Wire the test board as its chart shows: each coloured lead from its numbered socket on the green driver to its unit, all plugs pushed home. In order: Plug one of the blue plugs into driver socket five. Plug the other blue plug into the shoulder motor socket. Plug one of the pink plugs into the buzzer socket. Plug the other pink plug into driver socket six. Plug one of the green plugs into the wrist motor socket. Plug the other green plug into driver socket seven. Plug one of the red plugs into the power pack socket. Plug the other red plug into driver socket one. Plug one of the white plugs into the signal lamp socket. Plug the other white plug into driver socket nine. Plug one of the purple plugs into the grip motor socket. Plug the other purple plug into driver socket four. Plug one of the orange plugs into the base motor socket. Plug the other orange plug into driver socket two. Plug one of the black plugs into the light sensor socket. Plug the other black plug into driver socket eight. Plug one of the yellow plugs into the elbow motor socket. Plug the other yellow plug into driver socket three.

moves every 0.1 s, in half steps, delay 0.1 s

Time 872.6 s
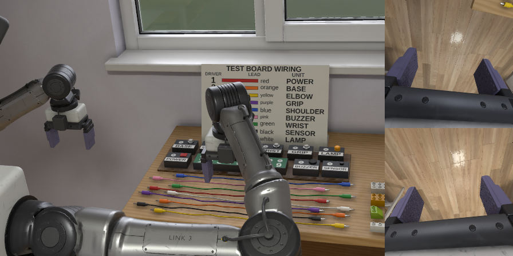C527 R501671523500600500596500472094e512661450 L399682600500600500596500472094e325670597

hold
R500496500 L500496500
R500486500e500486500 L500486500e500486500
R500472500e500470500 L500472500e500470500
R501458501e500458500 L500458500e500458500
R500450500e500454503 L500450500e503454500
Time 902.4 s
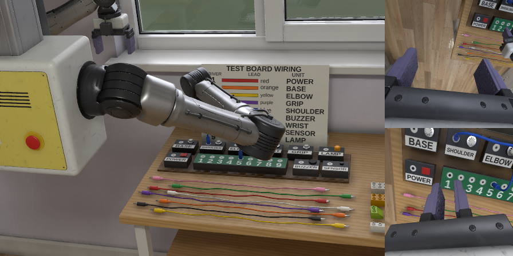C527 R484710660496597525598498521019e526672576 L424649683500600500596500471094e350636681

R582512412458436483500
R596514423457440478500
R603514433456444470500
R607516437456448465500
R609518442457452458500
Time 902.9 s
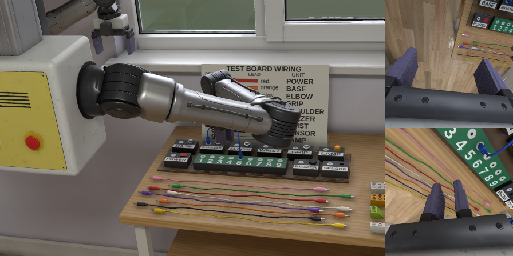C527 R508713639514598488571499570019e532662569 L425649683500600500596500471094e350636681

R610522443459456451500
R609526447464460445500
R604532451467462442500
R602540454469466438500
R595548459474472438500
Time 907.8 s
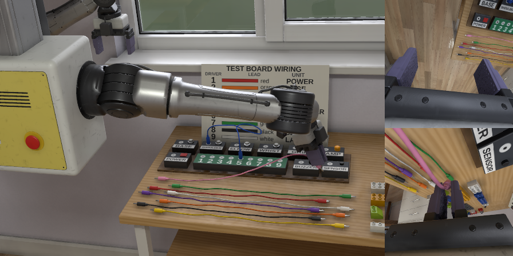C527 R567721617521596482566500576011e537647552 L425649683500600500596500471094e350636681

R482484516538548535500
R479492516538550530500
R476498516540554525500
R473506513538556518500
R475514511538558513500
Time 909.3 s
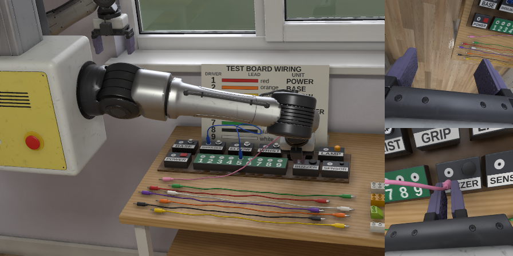C527 R557730639513588545596500472011e537649548 L425649684500600500596500471094e350636681

R504502513
R503506506
R501510501
R500510500
R499508499
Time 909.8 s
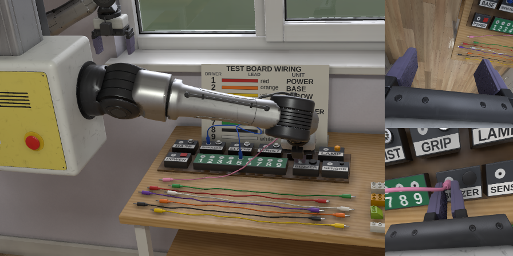C527 R558731641513588545596500472011e536651550 L425649683500600500596500471094e350636681

R499508499500500500500
hold
hold
hold
hold
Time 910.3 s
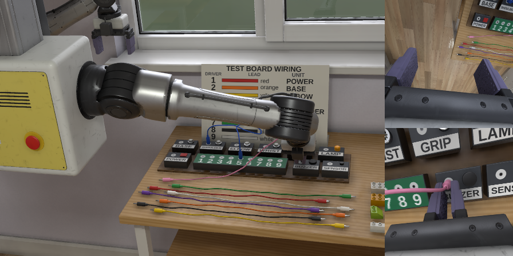C527 R558732641514588546596500472011e536652550 L425649684500600500596500471094e350636681

hold
R497508497
R497516497
R496520496
R496520496
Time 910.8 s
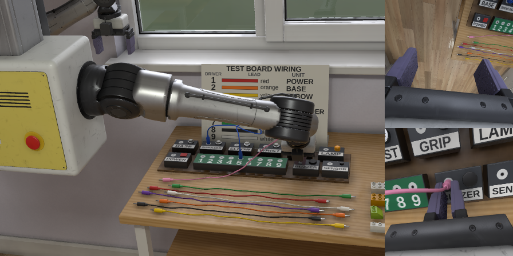C527 R558733641514588546596500472011e536652550 L425649684500600500596500471094e350636681

R494522494
R494522494
hold
hold
hold
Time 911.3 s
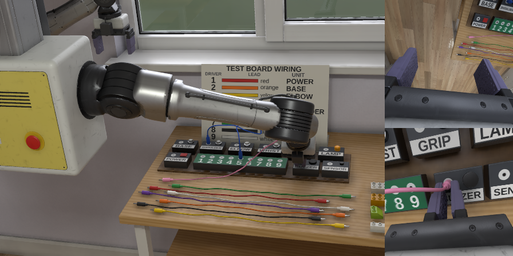C527 R558734641514587547596500472011e536653550 L425649684500600500596500471094e350636681

R496510496496500501514
R497502497496500501508
hold
R499500499
R499500501
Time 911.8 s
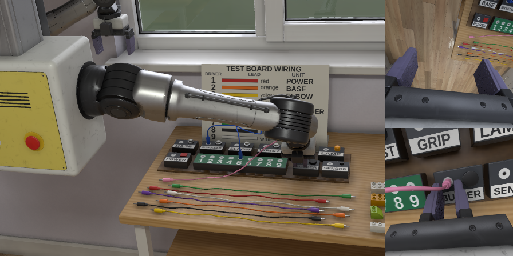C527 R558734641513588546596500472019e536653551 L425649683500600500596500471094e350636681

hold
R500494497
R497484492
R487462479
R473444468496502501500
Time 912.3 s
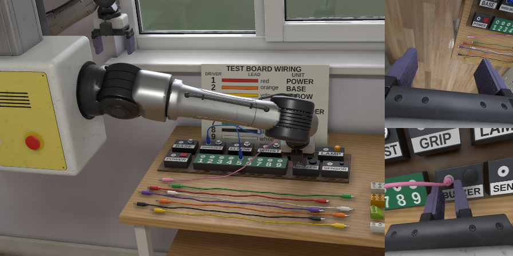C527 R556730639513588545596500472019e537650548 L424649684500600500596500471094e350636681

R445442468482518507500
R419452479466534514500
R405466493459542521500
R405476502456546527500
R405486507456548530500
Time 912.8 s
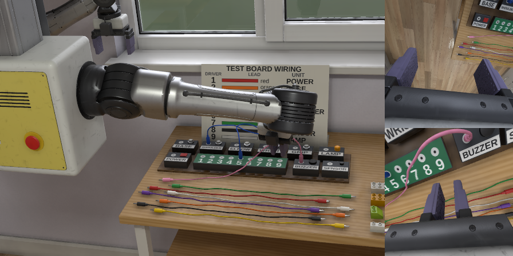C527 R536719634509599515583501445019e537647549 L424649683500600500596500471094e350636681

R404492512459548533500e492542571
R402496513462548538500e490536564
R402498513465548541500
R402502516469548545500
R404504517473546547500
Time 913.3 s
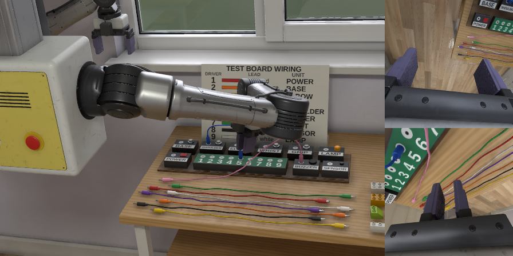C527 R511718637473595485551500414019e534658564 L425649683500600500596500471094e350636681

R405508516478546548500
R405512516483548548500
R407516517489548551500
R408522516493548552500
R411530516499548552500
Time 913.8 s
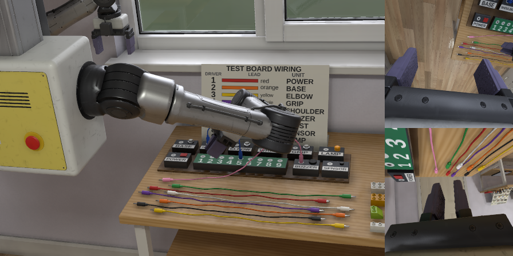C527 R485721641428569494509500400019e530669566 L425649683500600500596500471094e350636681

R415538517502546549500
R428546513503534537500e473550485
R443548512503520520500
R468534507
R483520503501502501500
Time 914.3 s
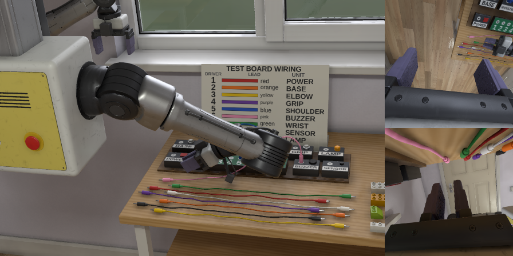C527 R468732644413547515483499401019e523681562 L424649683500600500596500471094e350636681

hold
hold
hold
R493500501
R482504504500498500500
R453512510500494500500
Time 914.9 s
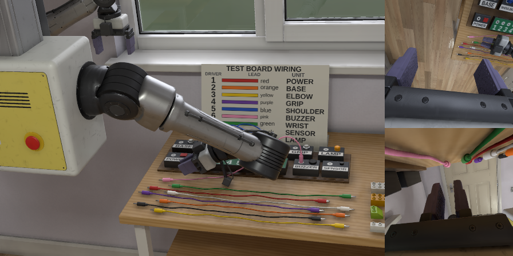C527 R467733644413547515483500401019e522682563 L425649683500600500596500471094e350636681

R434520513500492500500
R439530510501494501500
R463534506
R486528500
R497516500
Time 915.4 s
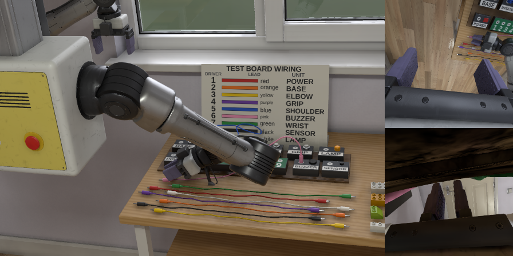C527 R454740647412546511487500401019e516689568 L424649683500600500596500471094e350636681

R500508500
hold
hold
R500500500499498499481
hold
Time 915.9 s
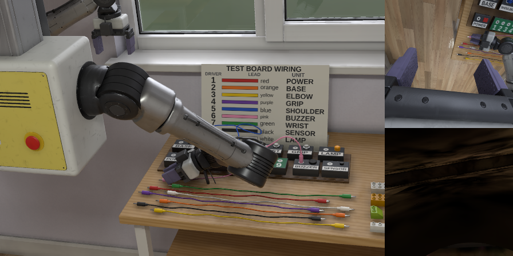C527 R454741647412547511488500401019e516689569 L425649683500600500596500471094e350636681

R500500500500500500500
hold
hold
hold
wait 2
R500492500
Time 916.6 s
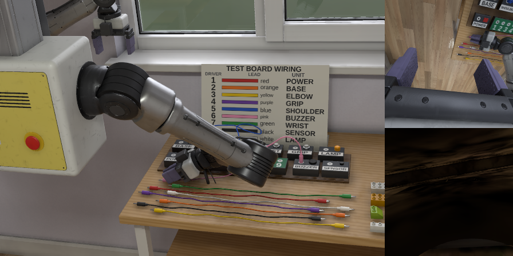C527 R454741647412547511488500401011e516689569 L425649683500600500596500471094e350636681

R503480500
R516456501501500499500
R531434503500496497500
R551410505499488487500
R564394507497480477500
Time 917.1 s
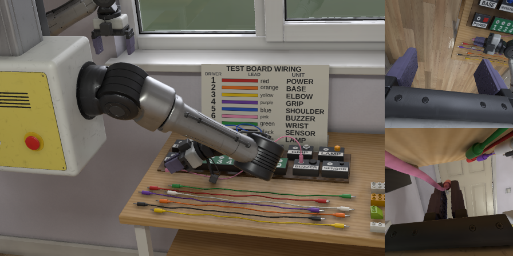C527 R460727647414551507491500400011e522681568 L424649683500600500596500471094e350636681

R571388508500472469500
R575388507501468465500
R578388504503466463500
R579390502504464462500
R581390501507464462500e520428528
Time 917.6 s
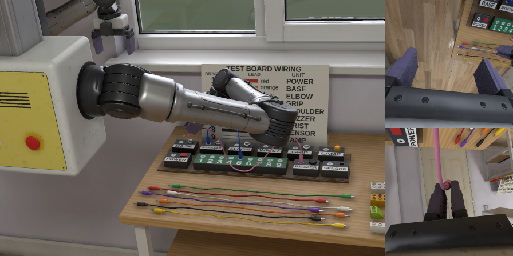C527 R480697649436575487520501402011e531661575 L425649683500600500596500471094e350636681

R583390498510464462500
R588390497513464462500
R589394501514464463500
R598402515517462463500e511426514
R603416532520462463500e510410516
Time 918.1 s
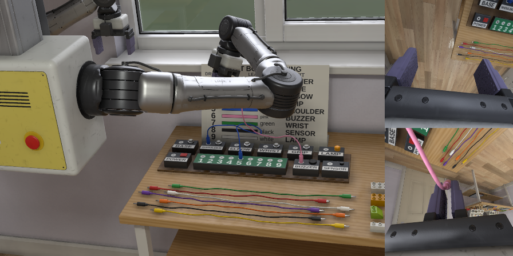C527 R504668650471594483551501414011e535643580 L424649683500600500596500471094e350636681

R605446562524462465500e500428531
R601484586528460466500e490464544
R581534597531460466500e486500545
R563574593534462469500e489522528
R536608563534462472500e496548499
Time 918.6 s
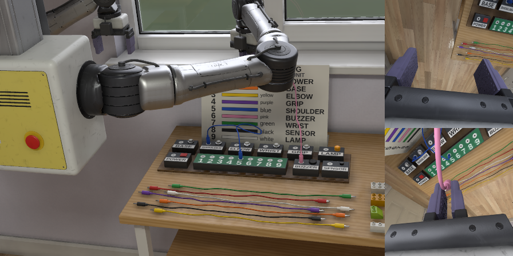C527 R527669671503600504578500437011e533636588 L425649684500600500596500471094e350636681

R511622528534464474500
R490624482534466480500
R473614445532466484500
R464606422531470486500
R463602418527474490500
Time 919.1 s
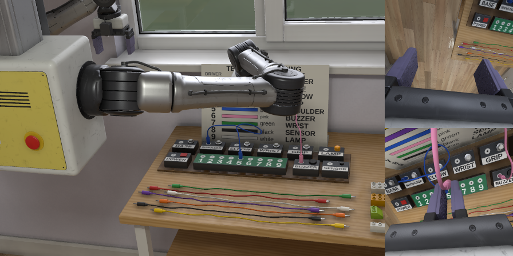C527 R525699665515592537593499464011e537646569 L425649683500600500596500471094e350636681

R470604428518482496500
R479606445508490500500
R489592469
R496572490
R500550500e496516513
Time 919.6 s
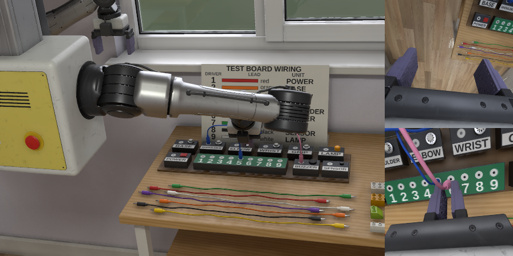C527 R520724653513588545596500472011e536652559 L424649683500600500596500471094e350636681

R500536500
R500526500
R501522499
R501516499
R499510499
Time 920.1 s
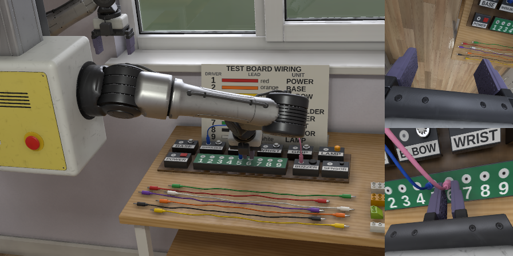C527 R520731653513588546596500472011e535655561 L424649683500600500596500471094e350636681

R499508499
hold
hold
hold
R497508497
R497514497
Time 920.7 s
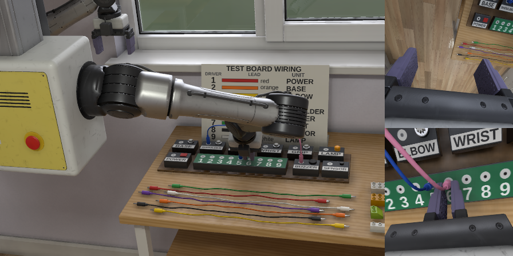C527 R520732653513588546596500472011e535655561 L425649684500600500596500471094e350636681

R497518497
R497520497
R497520494
R496520493
hold
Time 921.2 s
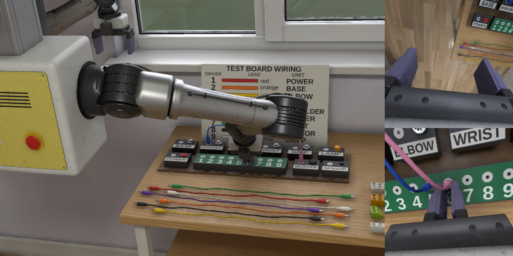C527 R520734653513587547596500472011e535657561 L425649684500600500596500471094e350636681

hold
R499508496496500501514
R499502499496500501508
hold
R499500499
